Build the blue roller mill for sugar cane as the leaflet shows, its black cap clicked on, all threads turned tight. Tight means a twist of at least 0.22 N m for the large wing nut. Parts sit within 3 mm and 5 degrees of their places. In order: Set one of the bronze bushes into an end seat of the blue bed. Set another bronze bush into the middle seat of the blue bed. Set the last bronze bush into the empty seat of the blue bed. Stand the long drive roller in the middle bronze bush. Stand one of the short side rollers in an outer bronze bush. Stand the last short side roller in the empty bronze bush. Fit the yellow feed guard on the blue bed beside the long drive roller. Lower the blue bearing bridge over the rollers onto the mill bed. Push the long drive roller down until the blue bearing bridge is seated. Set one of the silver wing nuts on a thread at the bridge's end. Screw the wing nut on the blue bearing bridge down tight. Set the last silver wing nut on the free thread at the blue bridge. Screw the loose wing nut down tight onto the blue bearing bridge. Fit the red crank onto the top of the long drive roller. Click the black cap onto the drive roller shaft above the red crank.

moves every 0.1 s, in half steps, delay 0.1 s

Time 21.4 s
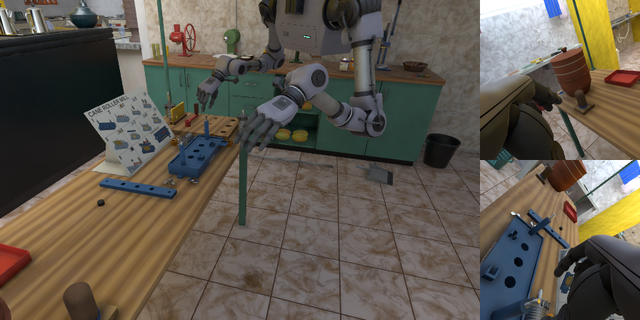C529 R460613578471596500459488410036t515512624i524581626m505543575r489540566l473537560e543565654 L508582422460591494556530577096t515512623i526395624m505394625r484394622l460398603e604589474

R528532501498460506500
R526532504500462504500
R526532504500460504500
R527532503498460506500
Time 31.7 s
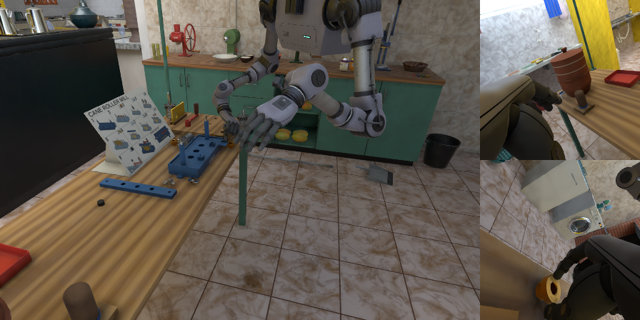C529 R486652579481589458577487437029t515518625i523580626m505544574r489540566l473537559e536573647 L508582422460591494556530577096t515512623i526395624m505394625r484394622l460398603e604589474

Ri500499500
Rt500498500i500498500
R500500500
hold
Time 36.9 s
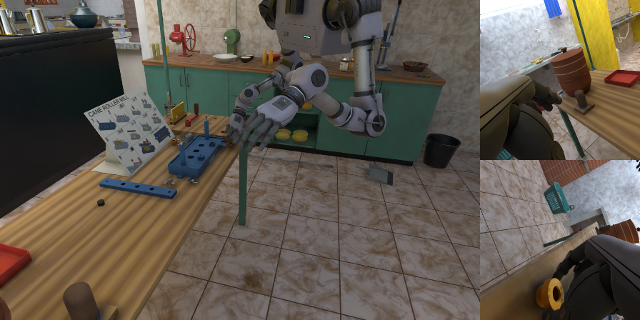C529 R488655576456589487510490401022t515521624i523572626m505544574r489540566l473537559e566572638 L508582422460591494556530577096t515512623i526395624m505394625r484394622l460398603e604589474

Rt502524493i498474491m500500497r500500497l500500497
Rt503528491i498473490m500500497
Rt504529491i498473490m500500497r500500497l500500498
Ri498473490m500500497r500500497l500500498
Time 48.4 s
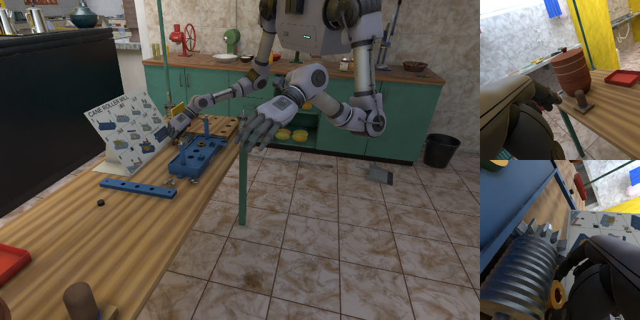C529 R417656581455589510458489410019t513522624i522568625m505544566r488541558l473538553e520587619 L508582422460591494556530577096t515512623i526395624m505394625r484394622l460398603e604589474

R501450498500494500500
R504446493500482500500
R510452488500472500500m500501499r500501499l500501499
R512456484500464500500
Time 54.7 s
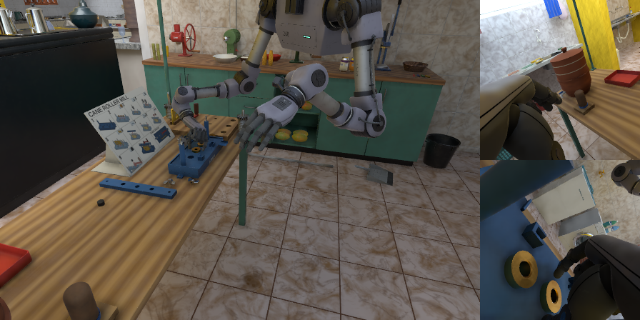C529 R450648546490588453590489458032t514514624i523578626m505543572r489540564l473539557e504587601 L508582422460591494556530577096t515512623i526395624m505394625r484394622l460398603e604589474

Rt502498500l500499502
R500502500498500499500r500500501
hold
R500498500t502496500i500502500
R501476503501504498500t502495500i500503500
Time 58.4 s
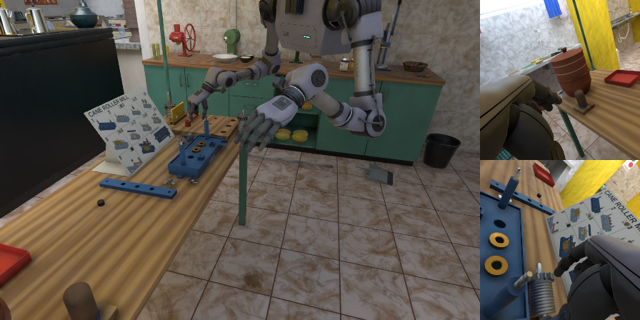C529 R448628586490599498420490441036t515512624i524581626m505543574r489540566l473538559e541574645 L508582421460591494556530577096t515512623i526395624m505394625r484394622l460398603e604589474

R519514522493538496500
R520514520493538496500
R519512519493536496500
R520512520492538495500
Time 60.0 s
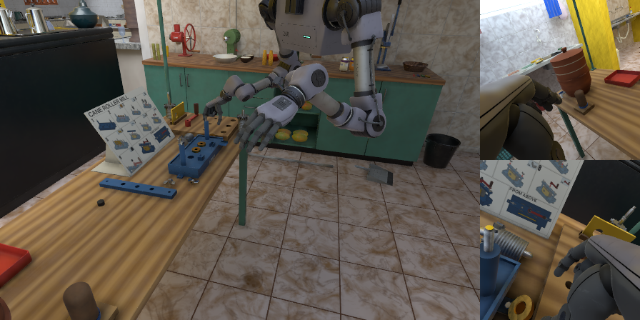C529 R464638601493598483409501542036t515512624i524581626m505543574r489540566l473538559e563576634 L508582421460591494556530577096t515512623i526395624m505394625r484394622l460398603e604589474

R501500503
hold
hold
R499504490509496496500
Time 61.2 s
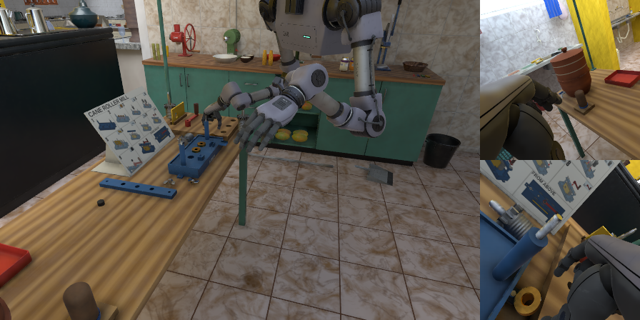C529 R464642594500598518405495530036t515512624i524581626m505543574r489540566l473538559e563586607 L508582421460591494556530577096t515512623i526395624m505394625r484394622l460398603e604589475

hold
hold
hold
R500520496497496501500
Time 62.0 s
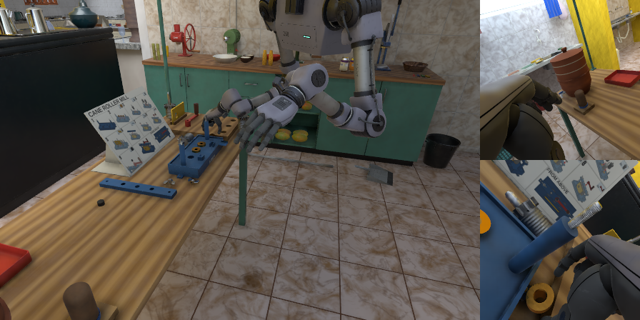C529 R464650593500598521403495525036t515512624i524581626m505543574r489540566l473538559e562587605 L508582422460591494556530577096t515512623i526395624m505394625r484394622l460398603e604589474

R500528500
R500518500
hold
hold
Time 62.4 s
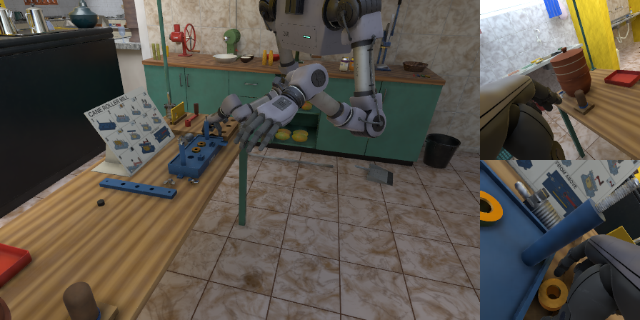C529 R464654592500598520403495525036t515512624i524581626m505543574r489540566l473538559e561587605 L508582422460591494556530577096t515512623i526395624m505394625r484394622l460398603e604589474

Rt500501500i500498500
Rt500504500i499495500
hold
Rt500504500i499495500
Rt500504500i499495500
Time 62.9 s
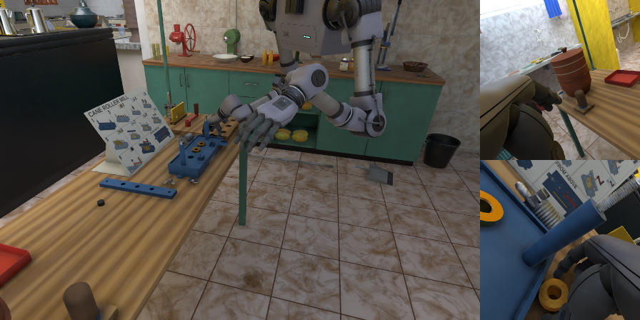C529 R464654592500598520403495525030t515515624i523576626m505543574r489540566l473538559e561587605 L508582422460591494556530577096t515512623i526395624m505394625r484394622l460398603e604589474

Ri499494500
Rt500504500i499494500
Rt500504500i499494500
Rt500504500i499494500
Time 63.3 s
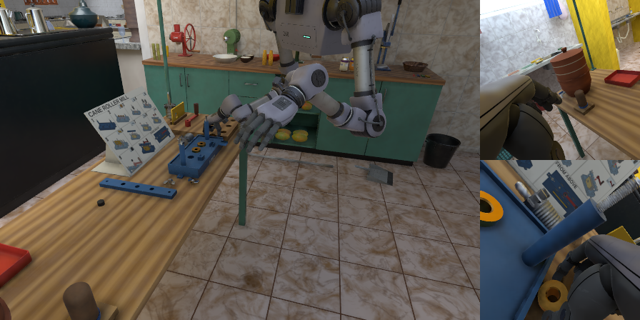C529 R464654592500598520403495525023t515519624i523570626m505543574r489540566l473538559e561587605 L508582422460591494556530577096t515512623i526395624m505394625r484394622l460398603e604589474

Rt501505499i500494498
Rt502516497i499484495m500500498r500500498l500500498
Rt503526493i498475490m500500497r500500497
Rt503529492i498473490m500500497l500500497
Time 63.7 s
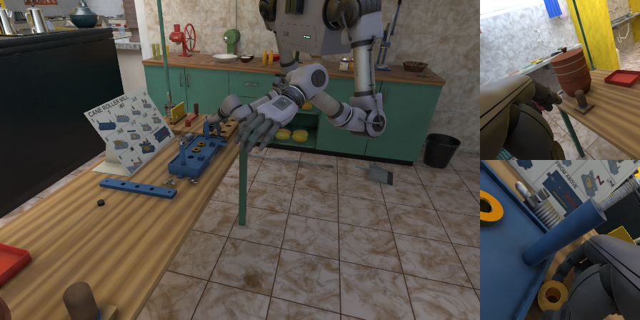C529 R464654592500598520403495525021t514520624i522568625m505543572r489540564l473538558e561587605 L508582422460591494556530577096t515512623i526395624m505394625r484394622l460398603e604589474

Rt504529491i498472489m500500497r500500497
Rm500500497r500500497l500500498
Rm500500497l500500498
Rt506528492m500500497r500500497l500500498
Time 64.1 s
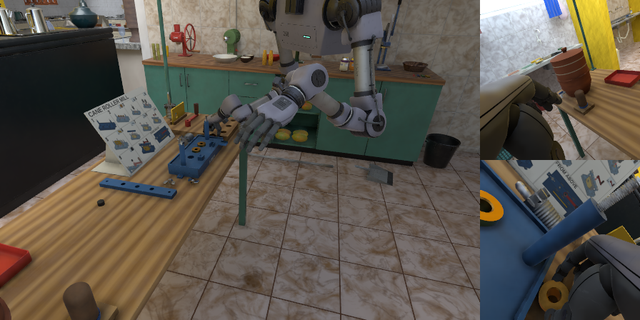C529 R464654592500598520403495525019t513521624i522568625m505543568r489540561l473538555e561587605 L508582422460591494556530577096t515512623i526395624m505394625r484394622l460398603e604589474

hold
Rm500500497r500501497l500501498
R500494500
R497474501m500500497r500501498l500501498
R494448498499498502500
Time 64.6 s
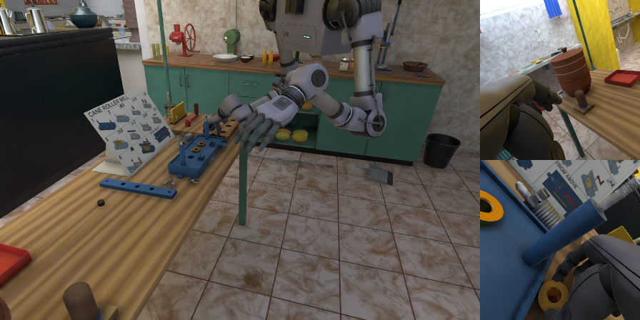C529 R464654593500598520403495525020t513521624i522568625m505544565r488541557l473539553e561587605 L508582421460591494556530577096t515512623i526395624m505394625r484394622l460398603e604589474

R478428493494496501500
R463418491493494500500t506528492m500501499r500501499l500501499
R448408488491490499500
R443406485488488500500
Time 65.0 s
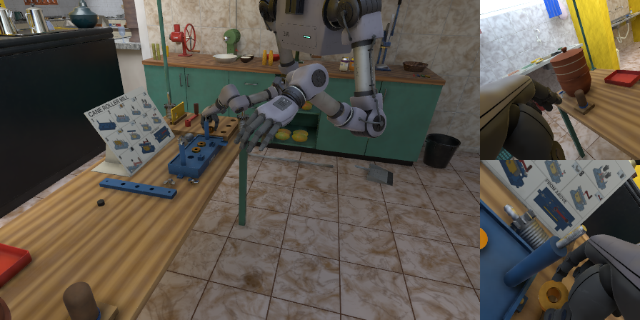C529 R458639591499599516403495522020t513521624i522568625m505544563r488542556l472539551e558588608 L508582421460591494556530577096t515512623i526395624m505394625r484394622l460398603e604589474

R441406481488488500500
R439408476487488499500
R439420462482484498500
R440434448476480497500
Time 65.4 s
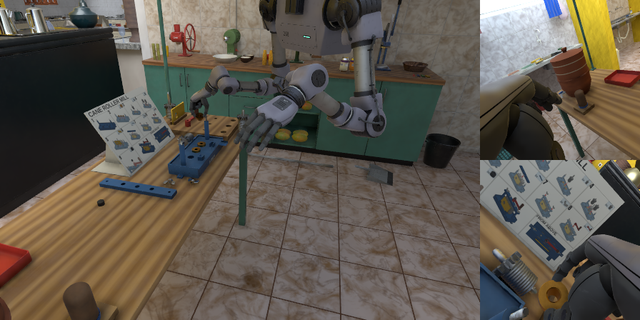C529 R444618585498600505401498511020t514521624i522568625m505544563r488542556l472540551e542590612 L508582422460591494556530577096t515512623i526395624m505394625r484394622l460398603e604589474

R447458434474478496500
R453476425473476495500
R464500418471474493500
R471516415471474493500
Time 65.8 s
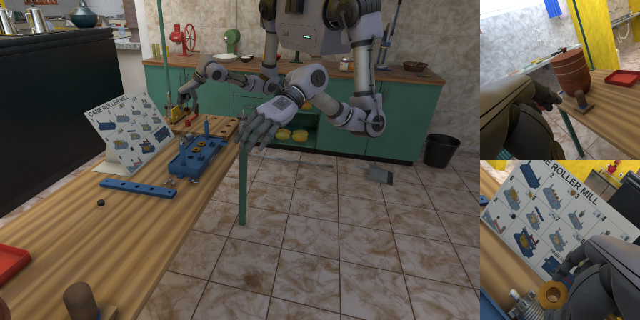C529 R436612571502599488400502497020t514521624i522568625m505544563r488542556l472540551e528591610 L508582421460591494556530577096t515512623i526395624m505394625r484394622l460398603e604589475

R484540414473476495500
R499558416475480494500
R514576426480484494500
R523584434484486495500
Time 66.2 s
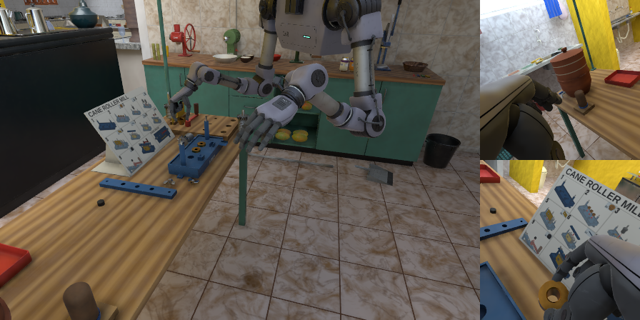C529 R434623551511595470403504478020t514521624i522568625m505544563r488542556l472540551e527592600 L508582421460591494556530577096t515512623i526395624m505394625r484394622l460398603e604589475

R529584443486488496500
R529580447489490495500
R520562461490492496500t507528492r500501500l500501500
R513544473494494498500
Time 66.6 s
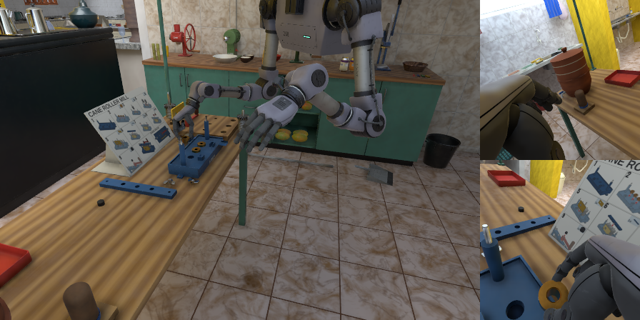C529 R439637541516592464405506471020t514521624i522568625m505544563r488542556l472540551e530593593 L508582422460591494556530577096t515512623i526395624m505394625r484394622l460398603e604589475

R507522485497498498500
R505508496498500499500
hold
hold
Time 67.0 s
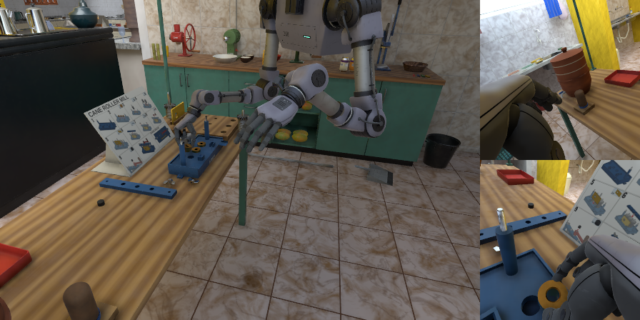C529 R440642538518591462405506469021t515521624i522568625m505544563r488543556l472541551e531593592 L508582421460591494556530577096t515512623i526395624m505394625r484394622l460398603e604589474

hold
hold
R509502482499500497500
R519508467499500494500
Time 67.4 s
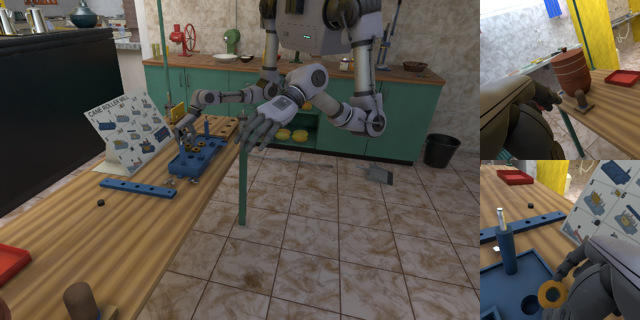C529 R441642537518591462405506469021t515521624i522568625m505544563r488543556l472541551e531593591 L508582422460591494556530577096t515512623i526395624m505394625r484394622l460398603e604589474

R521512463499500494500
R514516478500500496500
R506510490499500497500
hold
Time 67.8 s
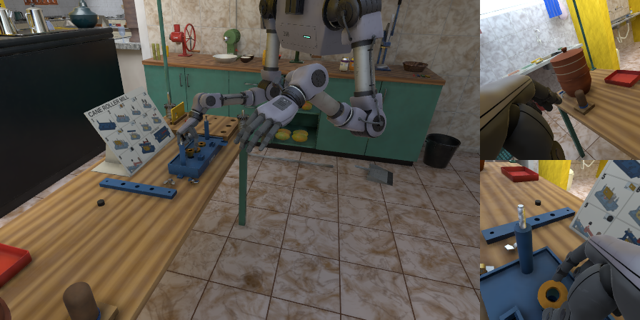C529 R444644532521590461405509469021t515521624i522568625m505544563r488543556l472541551e533593586 L508582422460591494556530577096t515512623i526395624m505394625r484394622l460398603e604589474

Rt504529492
hold
hold
R499504502
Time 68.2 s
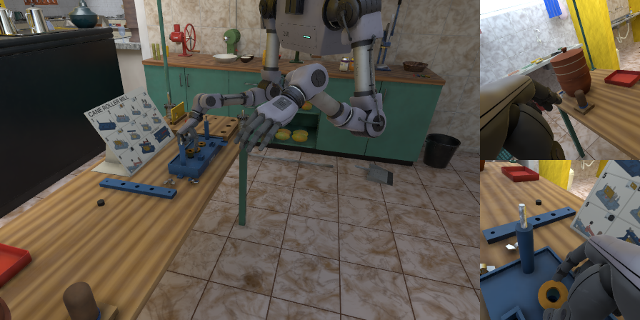C529 R444644532521590461405509469020t514521624i522568625m505544563r488543556l472541551e533593586 L508582422460591494556530577096t515512623i526395624m505394625r484394622l460398603e604589474

R501508503
R501510503498500499500
R500510500
R498510499
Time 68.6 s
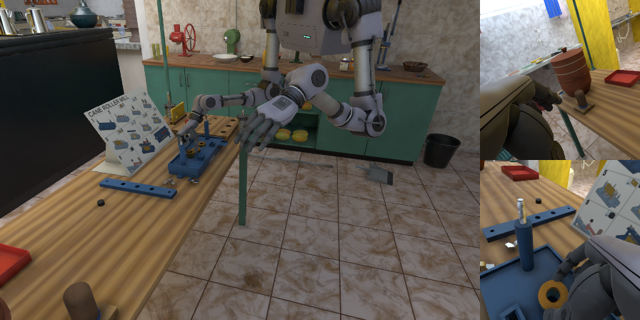C529 R444646532522589461405509469020t514521624i522568625m505544563r488543556l472541551e533593587 L508582422460591494556530577096t515512623i526395624m505394625r484394622l460398603e604589474

R498510499
R500510500
R499510502
R499510502
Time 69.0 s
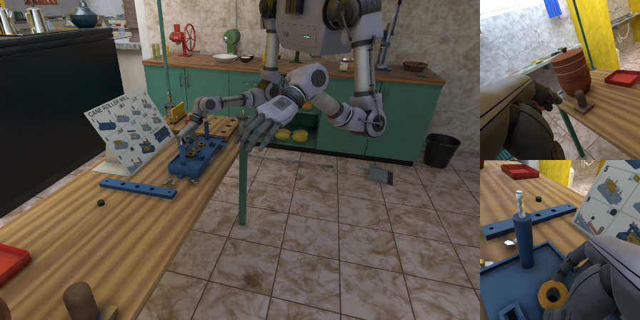C529 R444649532522589461405509469020t514521624i522568625m505544563r488543556l472541551e532593587 L508582422460591494556530577096t515512623i526395624m505394625r484394622l460398603e604589474

R500510500
R500500500
R502498501
hold
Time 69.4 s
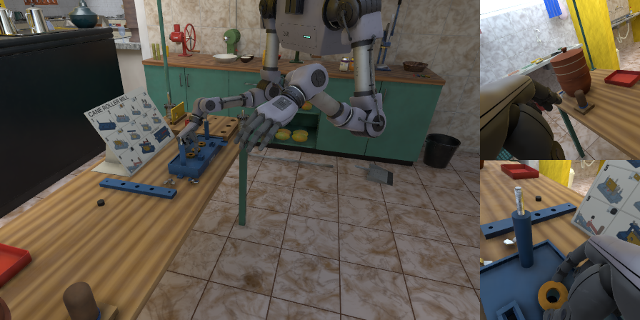C529 R444649532522589461405509469021t514520624i522567625m505544563r488543556l472541551e532593587 L508582422460591494556530577096t515512623i526395624m505394625r484394622l460398603e604589474

hold
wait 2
R500500500t505526493i498477492
Rt502511498i499490497
Rt500499500i500501500
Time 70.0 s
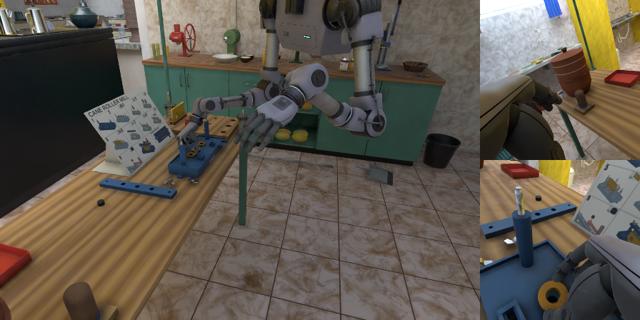C529 R444649532522589461405509469021t514520624i522567625m505544563r488543556l472541551e532593587 L508582422460591494556530577096t515512623i526395624m505394625r484394622l460398603e604589474

hold
Rt500499500
Ri500501500
Rt500498500i500502500
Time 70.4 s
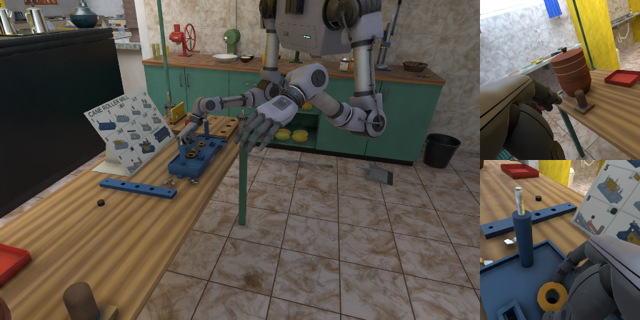C529 R444649532522589461405509469024t514518624i522569626m505544563r488543556l472541551e532593587 L508582421460591494556530577096t515512623i526395624m505394625r484394622l460398603e604589474

Rt501495500i501507500m500499502r500499502l500499502
Rt501494500i501511500m500499506r500499505l501498505
Rt501497500i501511500r500499505l501497506
Rt501500500i501509500m500500506r500499505l500498505
Rm500500506r500499505l500499504
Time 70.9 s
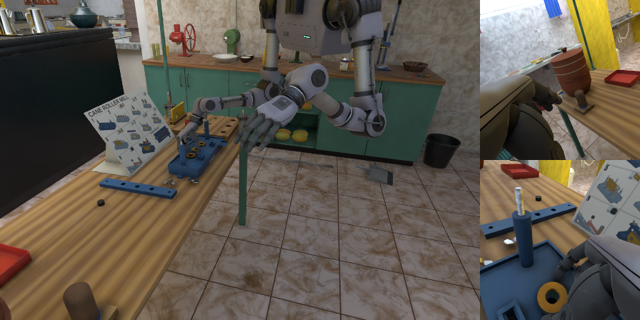C529 R444649532522589461405509469034t514513625i523579625m505543568r488542560l473538556e532593587 L508582422460591494556530577096t515512623i526395624m505394625r484394622l460398603e604589474

Rr500499504
R500500500t500501500i500501500m500500503r500499503
hold
Ri500499500
R500498500i500498500r500500501
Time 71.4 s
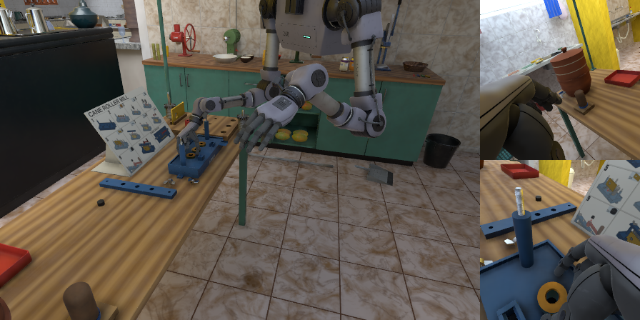C529 R444649532522589461405509469033t515515624i524582625m505543574r489540566l473537559e532593587 L508582422460591494556530577096t515512623i526395624m505394625r484394622l460398603e604589474

R500480500i500497500
R500460500i500497500
R500452500
R500456500
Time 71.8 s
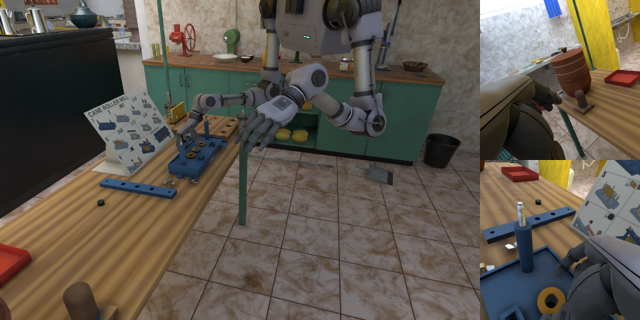C529 R444642532522589461405509469032t515515624i523579625m505543574r489540566l473537559e533593587 L508582422460591494556530577096t515512623i526395624m505394625r484394622l460398603e604589474

R500472500i500499500
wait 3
Ri500501500m500500501
Rt500495501i501506502m500500509
Rt500486501i501513502m500509530
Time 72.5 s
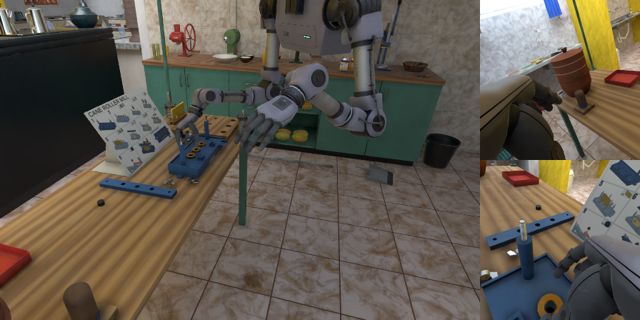C529 R444639532522589461405509469032t515515625i523579625m505543574r489540566l473537559e533593587 L508582422460591494556530577096t515512623i526395624m505394625r484394622l460398603e604589474

Rt500478500i502521500m500537547
Rt500479498i502520498m500560541
Rt500486497i501514497m500547522
Rm500528503
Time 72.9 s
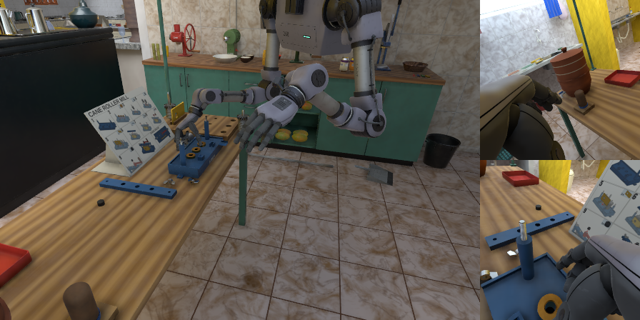C529 R444639532522589461405509469087t515492624i526602626m505586625r489540566l473537559e533593587 L508582422460591494556530577096t515512623i526395624m505394625r484394622l460398603e604589474

Rm500512499
hold
Rm500505500
hold
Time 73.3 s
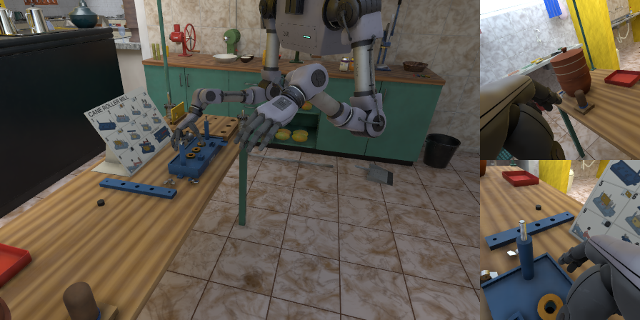C529 R444639532522589461405509469096t515488623i526605624m505606625r489540566l473537559e533593587 L508582422460591494556530577096t515512623i526395624m505394625r484394622l460398603e604589474

hold
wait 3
R491480511502506501500t500509502i500498501m500497500
R479460522503514502500t500511502i499494501m500494500
R469442535503520502500i499491501m500491500
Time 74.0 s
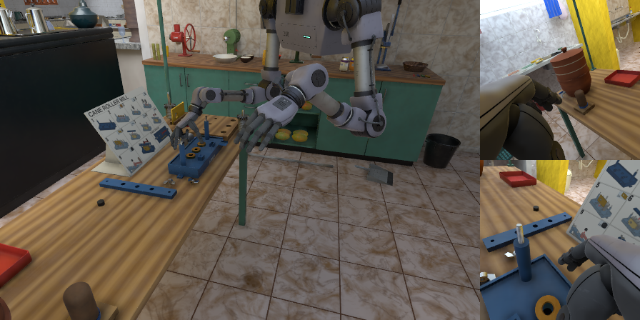C529 R442635534519590461404509473094t515494624i526603625m505604625r489540566l473537559e533593587 L508582421460591494556530577096t515512623i526395624m505394625r484394622l460398603e604589474

R463432540503522502500i500495500m500495500
R459426543503524502500i500496500m500495500
R458424544503524502500t500502500i500499500m500498500
R459426543503524502500t500510501i500495501m500494500r500500498l500500499
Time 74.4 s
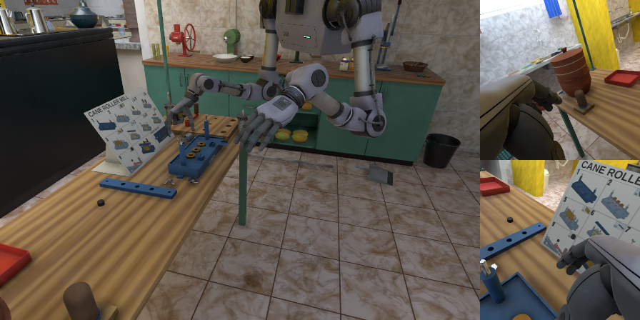C529 R434620543511591460401508490082t515499625i525596626m505597625r489540566l473537559e528593592 L508582421460591494556530577096t515512623i526395624m505394625r484394622l460398603e604589474

R461428544506524502500t500500499i500498500m500498500r500499500l500500501
R463432540506522502500t500504500i500498500m500497500r500500499l500501500
R467440534503520502500t500495499i500501499m500501500r500500501l500500501
R474454526502516501500
